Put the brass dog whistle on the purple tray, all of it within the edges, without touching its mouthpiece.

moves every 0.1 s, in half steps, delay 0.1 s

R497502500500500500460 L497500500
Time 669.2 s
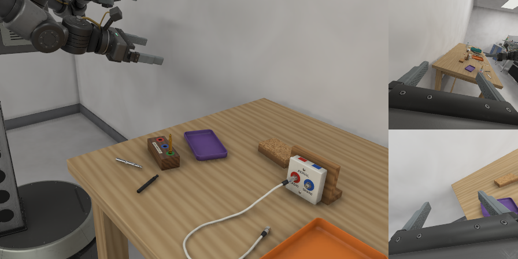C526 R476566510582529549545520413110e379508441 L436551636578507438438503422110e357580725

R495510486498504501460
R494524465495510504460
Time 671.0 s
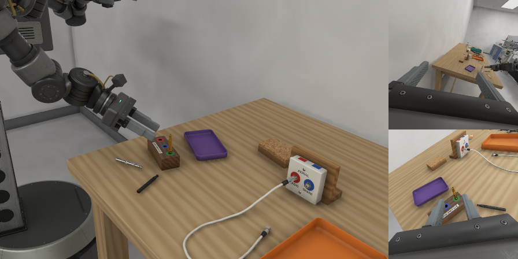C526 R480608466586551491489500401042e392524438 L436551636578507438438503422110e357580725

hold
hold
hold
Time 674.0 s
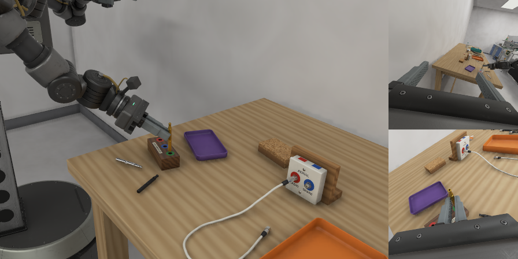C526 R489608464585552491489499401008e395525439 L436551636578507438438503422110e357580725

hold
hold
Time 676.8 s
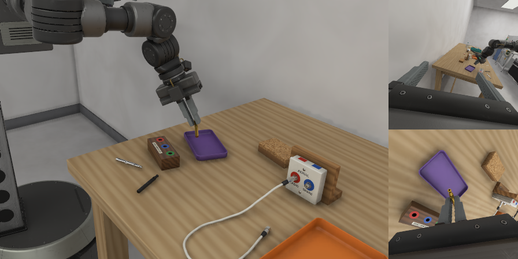C526 R507610485541590486591458494008e432537451 L436551636578507438438503422110e357580725

R511516512475474513500
R508518511475474513500e563528548
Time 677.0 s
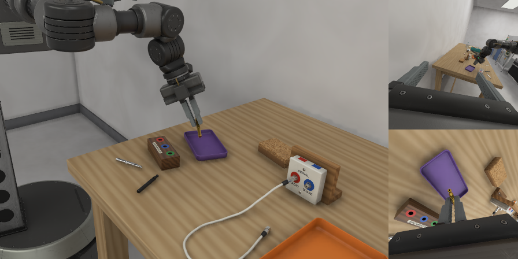C526 R508611486538591482592462504008e437541455 L436551636578507438438503422110e357580725

R509518508474474515500e563502548
R512514509474474515500e564490552
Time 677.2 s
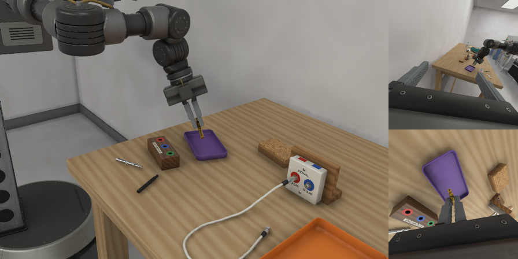C526 R509613487535591478593467515008e441541458 L436551636578507438438503422110e357580725

R510514507475474513500e559486553
R508518507476474515500e555486551
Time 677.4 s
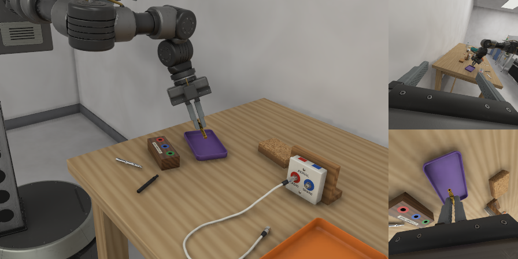C526 R510614488533590473593474527008e446539462 L436551636578507438438503422110e357580725

R506518505476474515500e552492553
R506520505474474515500e555492557
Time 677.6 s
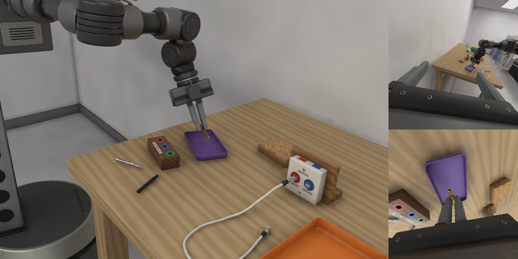C526 R511617488530589467590484540008e450538466 L436551636578507438438503422110e357580725

R504522505474474515500e551496555
R504522505475474513500e547496553
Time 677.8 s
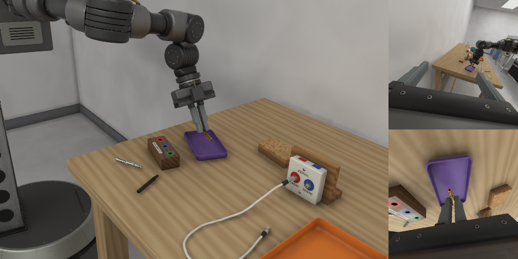C526 R512619489529587461587493549008e454537470 L436551636578507438438503422110e357580725

R502526503483482510500e537502547
R502528503490490507500e533500541
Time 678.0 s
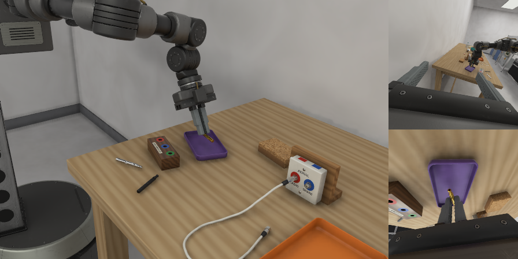C526 R513621489529586458584498554008e457537474 L436551636578507438438503422110e357580725

R500522503e524500532
R500510503500498500500
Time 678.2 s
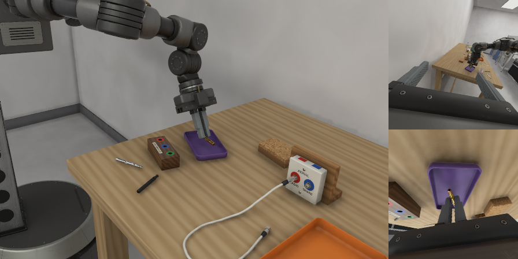C526 R513623490528586457583500555008e458537476 L436551636578507438438503422110e357580725

R497502500
hold
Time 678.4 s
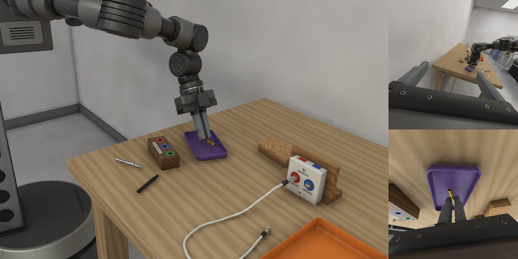C526 R513623490528586458583500555008e458537476 L436551636578507438438503422110e357580725

hold
hold
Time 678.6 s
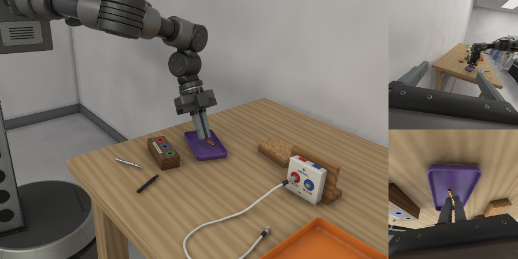C526 R513623490529586458583500555008e458537475 L436551636578507438438503422110e357580725

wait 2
R497498500
hold
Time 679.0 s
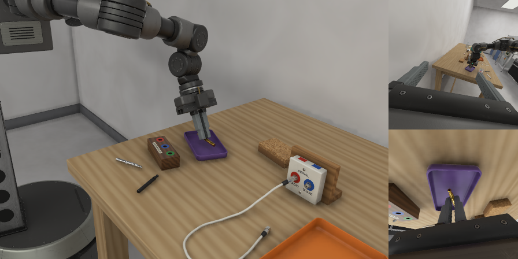C526 R513623490529586458583500555008e458537475 L436551636578507438438503422110e357580725

R497500500
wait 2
R496506498
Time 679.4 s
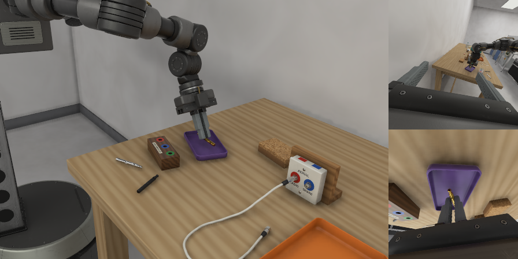C526 R513623490529586458583500555008e458537475 L436551636578507438438503422110e357580725

R493512498
R493516498e514500519
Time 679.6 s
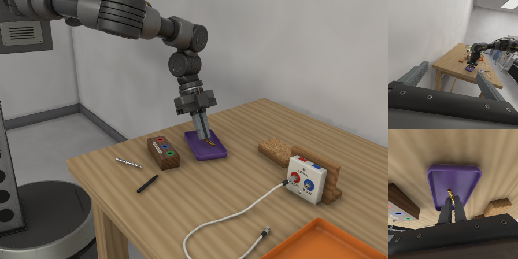C526 R512625489528586458583500555008e458537475 L436551636578507438438503422110e357580725

R496516498e515496524
R497514500
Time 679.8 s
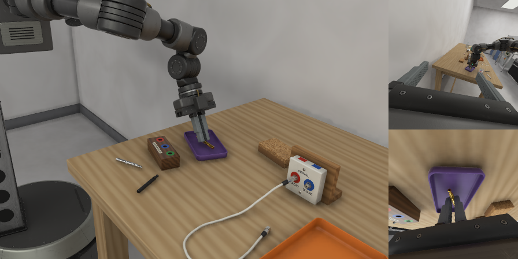C526 R512626489529586458583500555008e458537476 L436551636578507438438503422110e357580725

R496512498
R497510500
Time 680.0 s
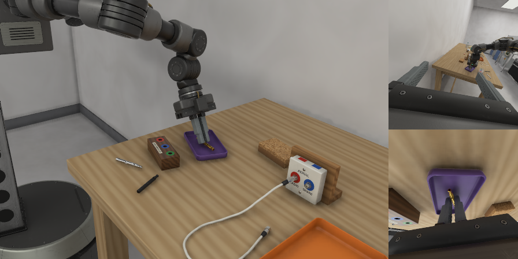C526 R512627489529586458583500555008e458537476 L436551636578507438438503422110e357580725

R497504500
hold
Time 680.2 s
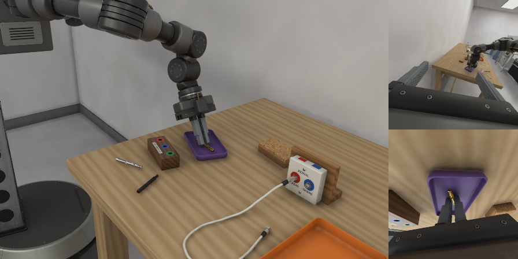C526 R512628489529586458583500555008e459537476 L436551636578507438438503422110e357580725

hold
R497502500500500500518
hold
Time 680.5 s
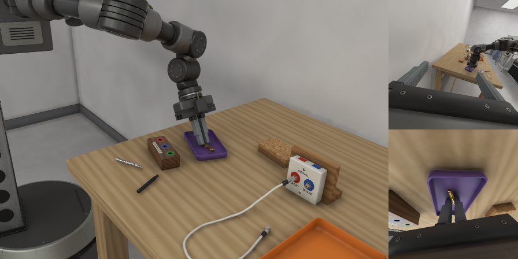C526 R512628489529586458583500555008e459537476 L436551636578507438438503422110e357580725

hold
hold
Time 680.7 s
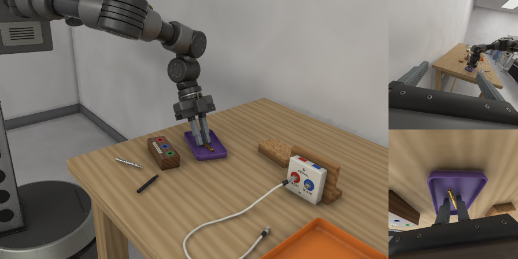C526 R512628489529586458583500555026e459537476 L436551636578507438438503422110e357580725

R499498498
R499482498e511490514
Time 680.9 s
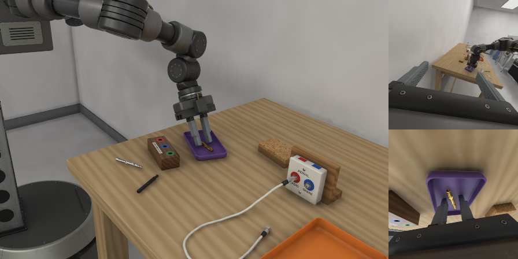C526 R512628489528586458583500555026e459537476 L436551636578507438438503422110e357580725

R497464500e511474514
R496444501503504498500e503462508
